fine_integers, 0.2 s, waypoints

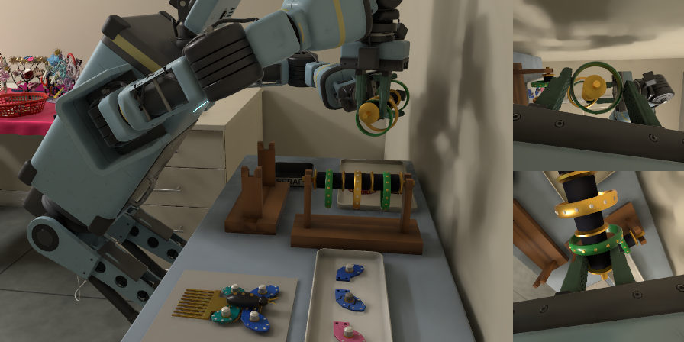R 582 -246 233, 0 0 -100, 94 -33 0, 29. L 636 -74 226, 36 -92 18, -24 9 97, 69. Base. Camera 530 -1178 431, -16 93 -33, 99 17 -2
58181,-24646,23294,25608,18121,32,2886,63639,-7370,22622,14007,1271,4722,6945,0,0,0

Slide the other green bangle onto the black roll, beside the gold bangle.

58137,-24660,23270,25619,18129,59,1794,62420,-12142,22622,14135,1174,4712,5966,-2,29,1
